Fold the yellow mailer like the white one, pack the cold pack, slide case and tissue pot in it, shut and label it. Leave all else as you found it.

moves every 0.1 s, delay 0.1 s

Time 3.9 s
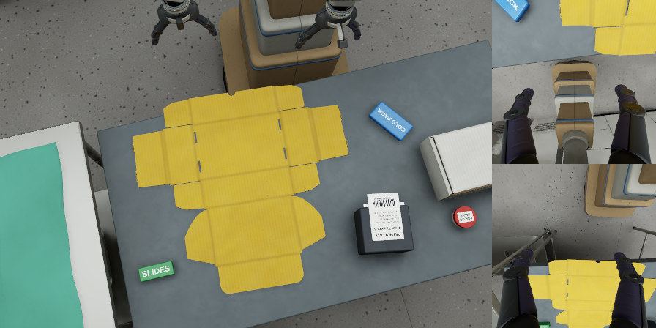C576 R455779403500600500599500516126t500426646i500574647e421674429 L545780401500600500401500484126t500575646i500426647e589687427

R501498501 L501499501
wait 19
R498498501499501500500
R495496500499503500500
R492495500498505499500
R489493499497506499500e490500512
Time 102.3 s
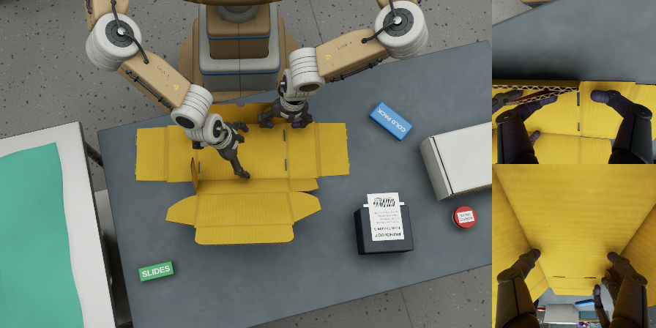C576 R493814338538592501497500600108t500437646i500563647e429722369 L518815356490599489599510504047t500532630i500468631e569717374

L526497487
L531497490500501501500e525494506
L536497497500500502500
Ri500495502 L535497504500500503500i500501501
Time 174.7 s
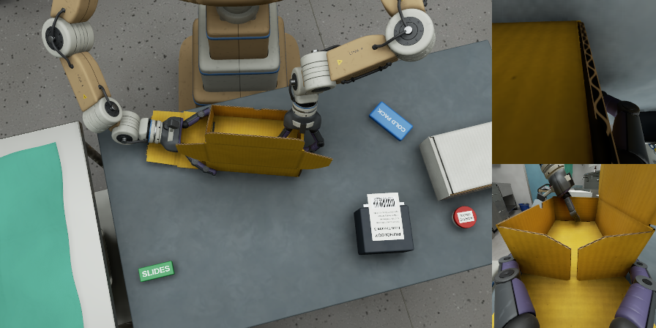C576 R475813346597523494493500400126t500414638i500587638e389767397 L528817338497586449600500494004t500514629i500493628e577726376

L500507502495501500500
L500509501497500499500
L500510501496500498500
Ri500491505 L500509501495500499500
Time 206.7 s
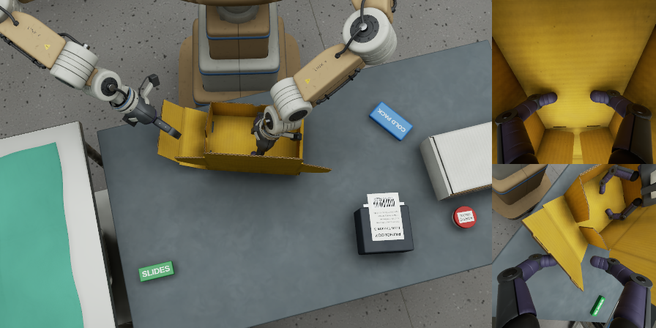C576 R448793346552584484567448447045t500469631i500531630e368722388 L499818345474596502493500400046t500531630i500468630e555723373

R515512505491485497500t500499501
R517508504491487498500
R519502504492488499500
R521495504493488502500
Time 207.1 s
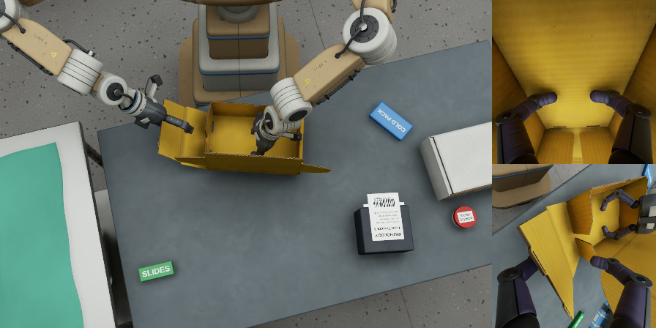C576 R454797348559579485574440470047t500468632i500531630e369727388 L499818345474597502493500400046t500531630i500468630e555723373

R523488503494489504500
R526485503494489507500
R527485502495489509500
R529488501497493511500
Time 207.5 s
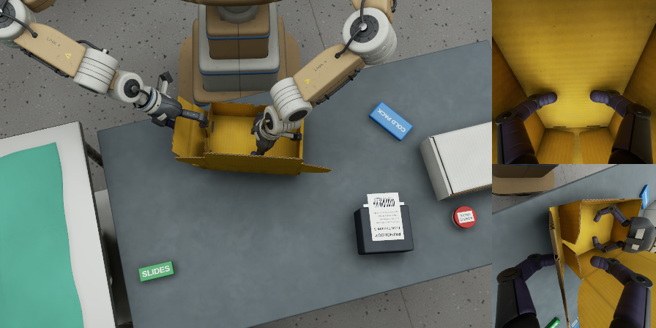C576 R463794349557581488581442489047t500468632i500531630e376724382 L499818345474597502493500400046t500531630i500468630e555723373

R530490499499497512500
R529492499500499512500e547480481
R523493499500500511500e544481485
R502489501500500508500e518485494
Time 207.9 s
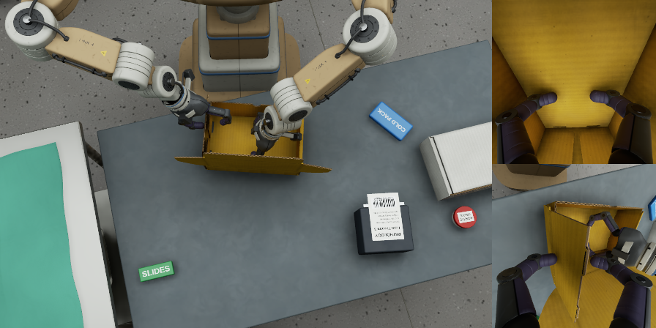C576 R475790349544589489590456497047t500467632i500531630e395717372 L499818345474596502493501400046t500531630i500468630e555723373

R482482502500500504500e491486503
R466477502500500503500e477481509
R461474502500500503500e472481512
R457478503
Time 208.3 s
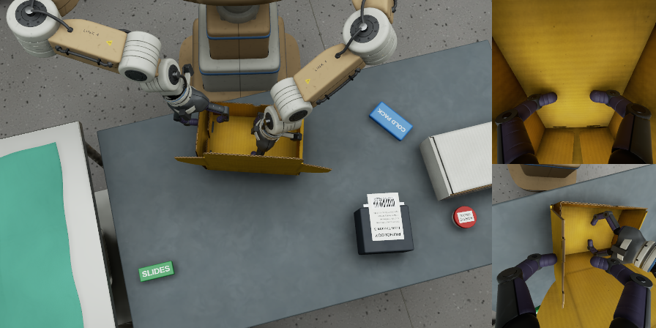C576 R469784349536593489593464497047t500468632i500531630e394709372 L499818345474596502493500400046t500531630i500468630e555722373

R454485504501500501500
R452494503501500500500t500500499
R453502503500500499500t500500498
R460506503500500498500
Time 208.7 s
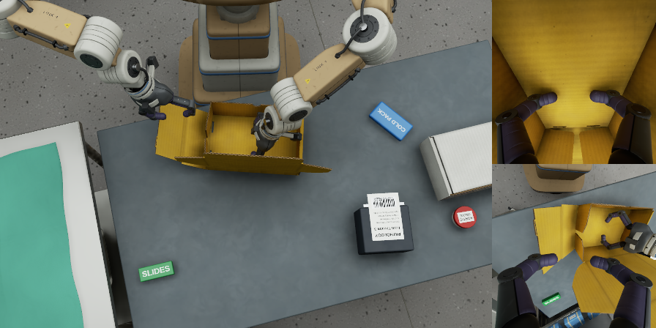C576 R450777350535593489594465497046t500468632i500531630e378706381 L499818345474596502493500400046t500531630i500468630e555723373

R468507503
R482504502
R494500501500500500500
hold
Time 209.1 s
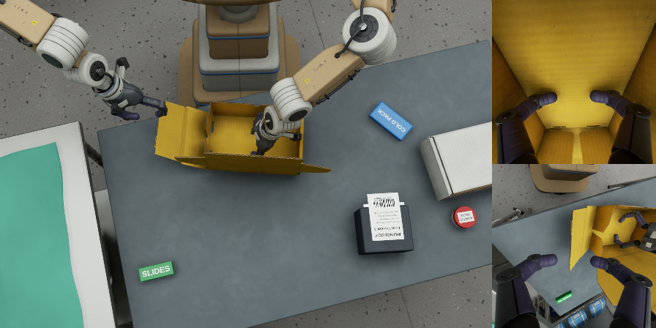C576 R436780350537592489593463497046t500468630i500531630e367709389 L499818345474597502493500400046t500531630i500468630e555723373

R502499501
R500501501
R490508500500501498500
R479517499499501496500
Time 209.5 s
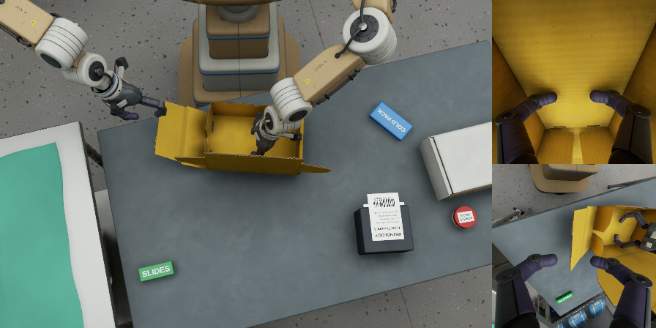C576 R435780350537592489593463497046t500468630i500531630e367710389 L499818345474596502493500400046t500531630i500468630e555723373

R472525498499501494500e480515522
R470532498499502493500e481517523 Le499505501
R481539498499502495500e490521514
R496543499499501498500e501519500
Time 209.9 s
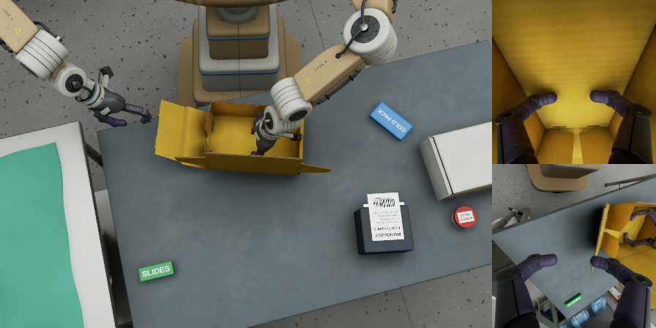C576 R425791349544589488589455495046t500468630i500531630e359716398 L499818345474596502493500400046t500531630i500468630e556723373

R507539501
R512526501499500500500
R517509500
R522492499499500499500
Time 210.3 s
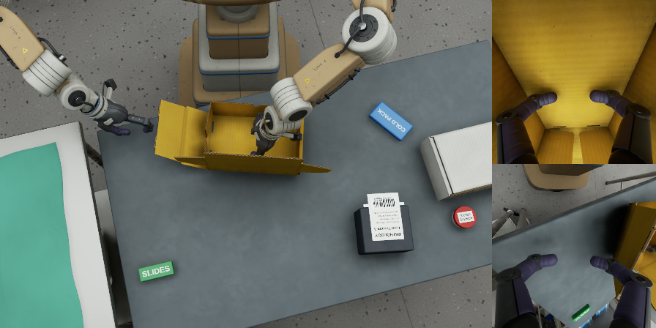C576 R425807349546588487588453495046t500468630i500531630e361724396 L499818345474596502493501400046t500531630i500468631e555722373

R528481499499500498500
R531475499499501498500
R534474498499501498500
R537477497498501499500
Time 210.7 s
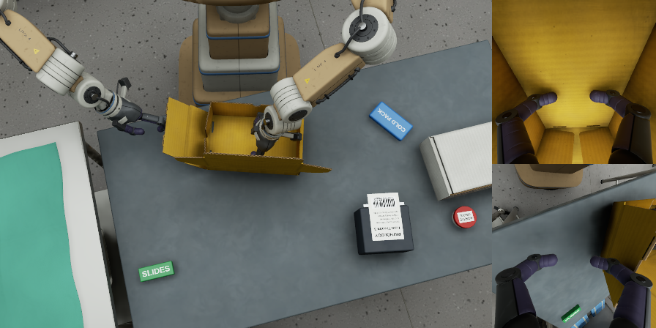C576 R436801348548587486587451495046t500468630i500531630e364723392 L499818345474597502493501400046t500531630i500468631e555722373

R539483497498501501500 Lt500501502i500497504
R541487498e529493475
R542491498499501502500
R542493497i500501500
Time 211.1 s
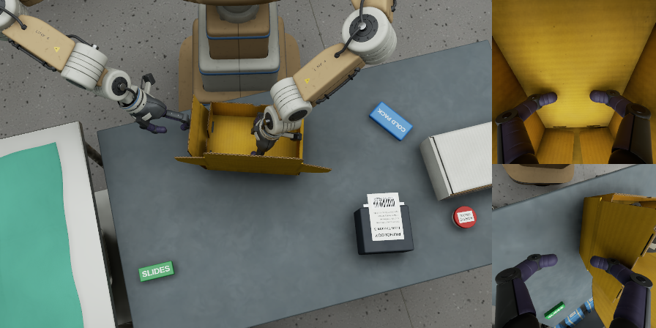C576 R452794347548586484587451495046t500468630i500531630e373720384 L499818345474597502493501400046t500531630i500468631e555722373

R538497497498501502500
R534500498498501503500 Li500498504
R528508498497501504500
R519515498497501506500i500502501
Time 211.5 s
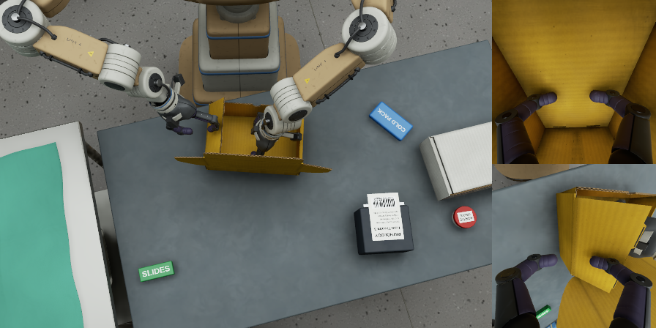C576 R468793345544588481589454495046t500468630i500530630e387720375 L499818345474597502493500400046t500531630i500468630e555722373

R511518498497501507500
R507518497497502509500
R503517498497502511500i500502502
R502516499497501512500i500502502e530498493 Lt500502502
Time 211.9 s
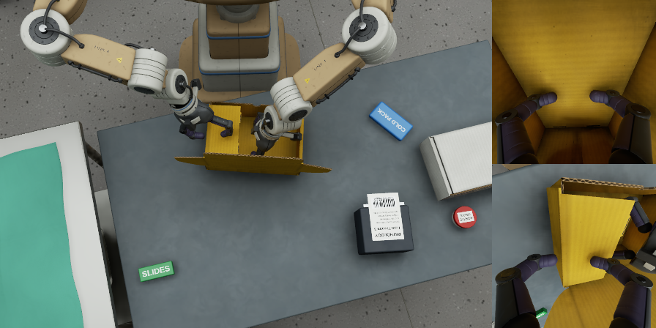C576 R474800344535591477593463495047t500468630i500531630e399722371 L499818345474596502493500400046t500531630i500468630e555722373

R501515499498501511500
R500512499498501510500
R499506500499501506500
hold
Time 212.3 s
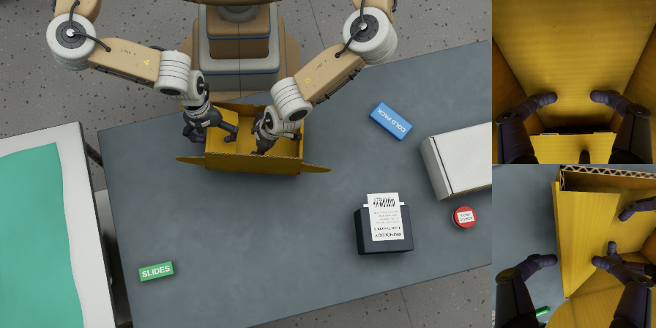C576 R474807343521594473597477494049t500468630i500533631e410722369 L499818345474596502493500400046t500531630i500468630e555722373

R500500501500500501500i500499500
Ri500498500
hold
R500500500t500504500i500499500
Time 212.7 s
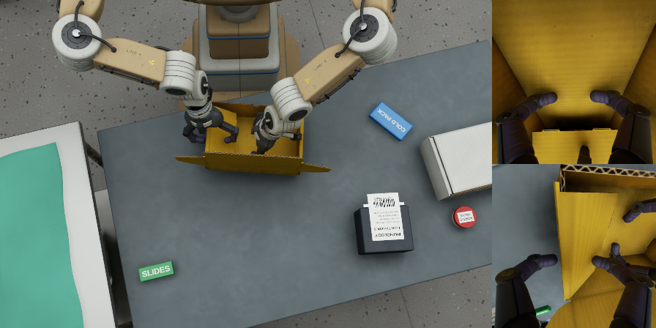C576 R474807343518595473598479494049t500468630i500534631e412722369 L499818345474596502493500400046t500531630i500468630e555722373

R499502500500500503500
R499505500500500506500t500503500
R499507499500500509500t500506500 Lt500501502
R499509499501500511500
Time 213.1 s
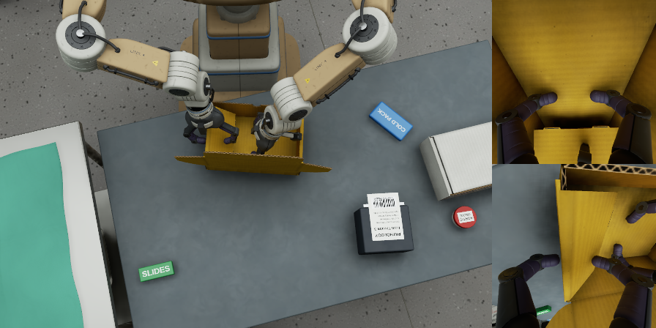C576 R473808342515595473598483494045t500472630i500534631e414722368 L499818345474596502493500400046t500531630i500468630e555722373

R499510499501500510500t500505500
R499509500500500507500t500498500i500498500
R498509501500500504500t500502498i500489497
R497508501500500502500t500507496i500481493
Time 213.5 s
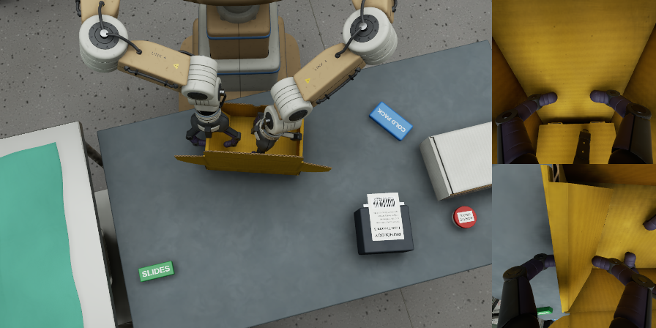C576 R473813342501597474600497494042t500475630i500533631e425723369 L499818345474596502493500400046t500531630i500468630e555722373

R496507501t500506497i500486496
R496506501500500501500t500505499i500490497
R496505501500500502500t500505500i500494499 Li500497504
R496504501t500505499i500494499
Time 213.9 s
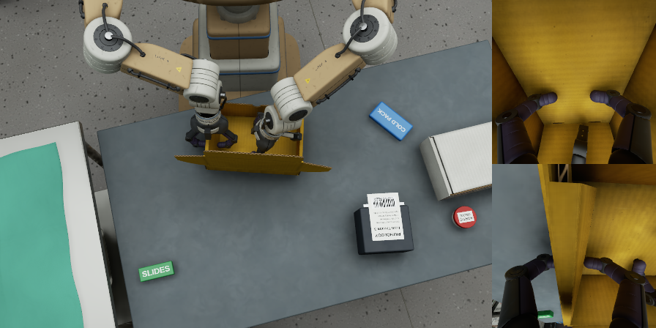C576 R471816342500597474600498494024t500481627i500521627e425725369 L499818345474596502493500400046t500531630i500468630e555722373

R496503501t500506499i500492499
R496503501t500507498i500489498
R496503501500500501500i500488497
R496503501i500487497
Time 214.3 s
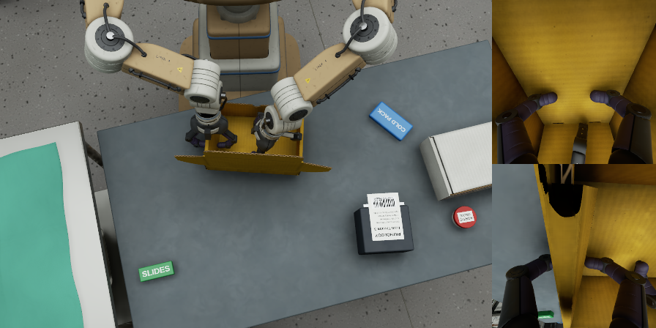C576 R471816342499597474600499494022t500483627i500522627e425725369 L499818345474596502493500400046t500531630i500468630e555722373

Rt500506497i500486496
Rt500507497
R496503501i500485496
Ri500485495
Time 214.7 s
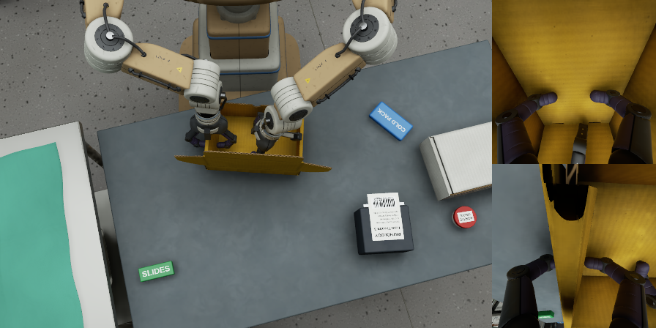C576 R471816342499597474600499494020t500484627i500522627e425725369 L499818345474596502493500400046t500531630i500468630e555722373

Rt500507496i500484495
Rt500509496i500483494
Rt500509496i500484495
Rt500510496
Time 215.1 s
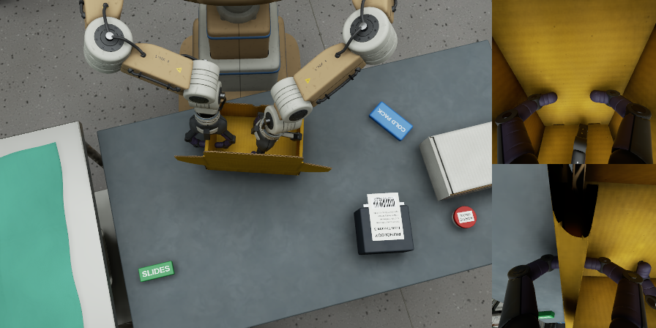C576 R470817342499597474600500494015t500486627i500518627e425725369 L499818345474596502493500400046t500531630i500468630e555722373

Rt500510497i500487496
Rt500509497i500488496
Rt500509497
Rt500510496i500487495
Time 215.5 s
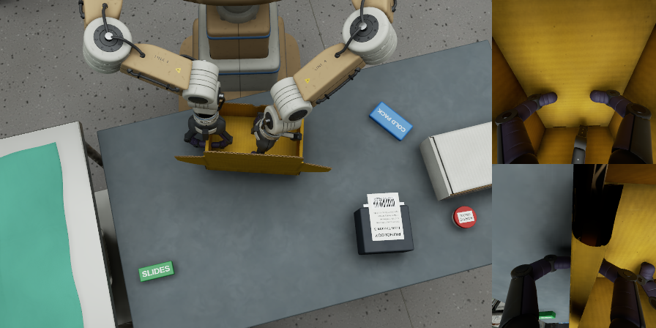C576 R469817342498597474600500494005t500490626i500512627e425725369 L499818345474596502493500400046t500531630i500468630e555722373

R501501501498500500500
R501501501497500500500
R501502502497500500500
R501502502496500500500
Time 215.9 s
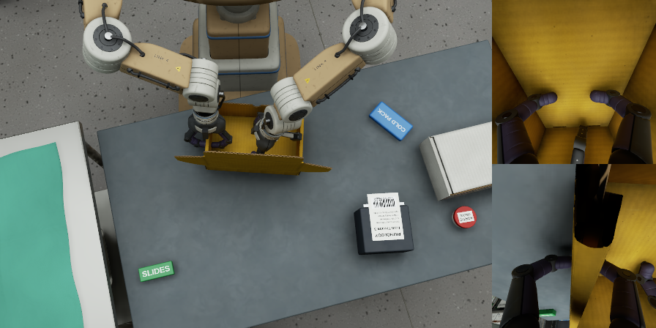C576 R469817342498596472600500494005t500491627i500512627e424725369 L499818345474596502493500400046t500531630i500468630e555722373

R500502502495500500500
R500502503494500500500
R500502503494500501500
R500502503493500501500t500511495i500484493 Lt500501502
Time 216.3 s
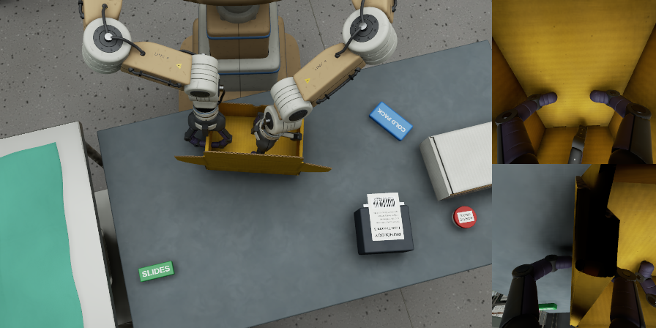C576 R469817342498594465600500494005t500491627i500513628e424726369 L499818345474596502493500400046t500531630i500468630e555722373

R501502504493500501500
R501502504495500500500
hold
hold
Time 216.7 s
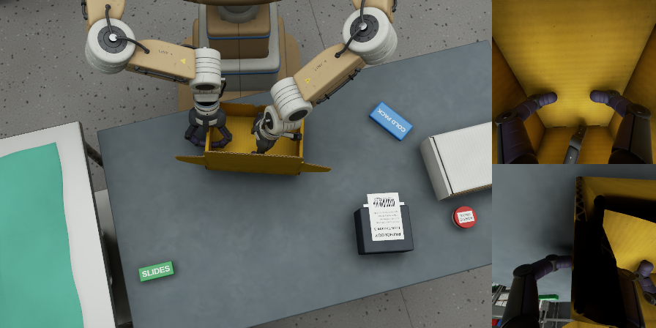C576 R469816342497590457600500494004t500492628i500513629e425727369 L499818345474596502493500400046t500531630i500468630e555722373

R501504503499500500500t500509494i500486493
R501506503498500499500t500507496i500489495
R501508503498500499500t500506496i500491496
R501509502498500500500t500505497i500493497
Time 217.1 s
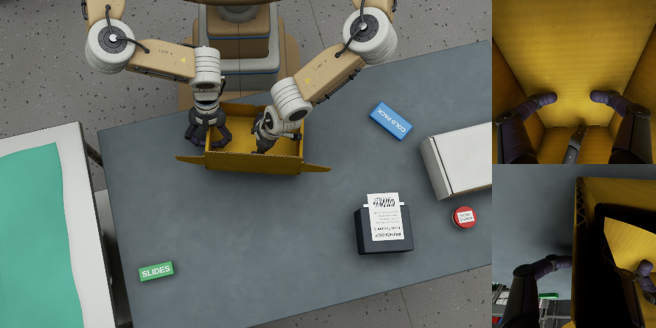C576 R469817342498589455600499494004t500492628i500513629e425727369 L499818345474596502493500400046t500531630i500468630e555722373

R501508501498500500500t500504498i500494498
R501509501497500500500t500503500i500494498
Li500497505
Rt500503500i500495498
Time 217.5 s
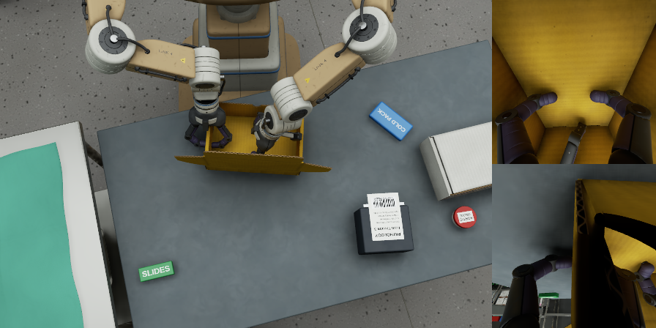C576 R469818342498588453600499494005t500491627i500513628e425728370 L499818345474596502493500400046t500531630i500468630e555722373

hold
R500509501i500496499
hold
R500509501497500501500
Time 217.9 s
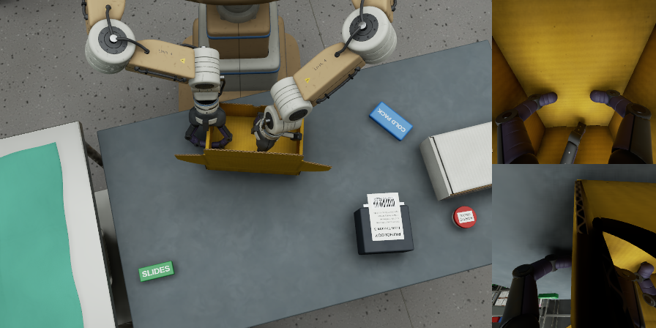C576 R469818342499589454600499494005t500491628i500512628e425728370 L499818345474596502493500400046t500531630i500468630e555722373

R500508501t500502499i500498499e506503501 Lt500500502
R500506501t500501500i500499500
R501504501498500500500t500498500i500501500
R501501501t500496500i500503500
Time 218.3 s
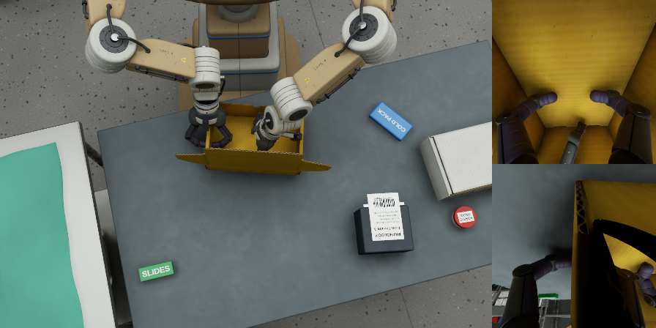C576 R469818342498589454600499494005t500491628i500513628e426727369 L499818345474596502493500400046t500531630i500468630e555722373

R501499501498500500500t500491500i500507500
R501497501t500479501i500521503 Lt500501502i500497504
R501495501499501500500t500482502i500519502 L502507503
R502492501i500512501 L502503503
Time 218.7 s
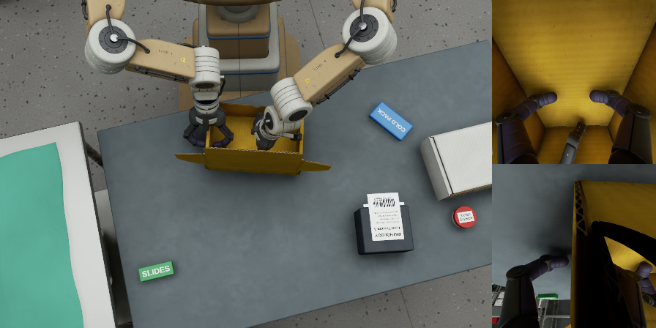C576 R469817342499589454600499494022t500481629i500520629e426727369 L499818345474596502493500400046t500531630i500468630e555722373

R501487501500500500500 L502497503
R501479503502499499500e498480498 L503489503500500501500
R500472506505499498500t500499500e493471497 L505480503i500499501
R500466510508499496500e483472497 L509472503500500502500t500498499i500507497
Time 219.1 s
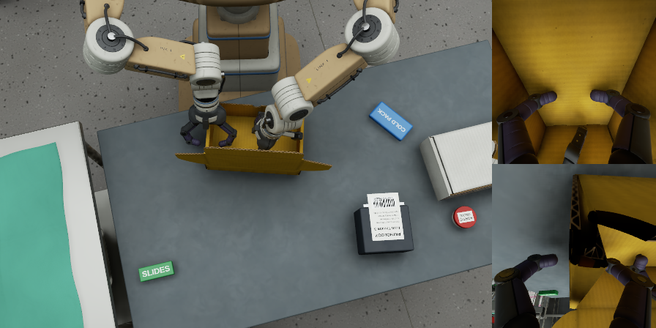C576 R470811342500590456600497495047t500468630i500532630e424719369 L500815345473596502493501400049t500532632i500466634e558719373

R499463513510497493500e471478499 L515467503500499502500t500501499i500501499
R496464513508492491500e459484501 L521467502500499503500t500499498i500503499
R492468512503485489500 L526469502t500496498i500506499
R488474511498476485500 L530473501500500502500t500492496i500512496
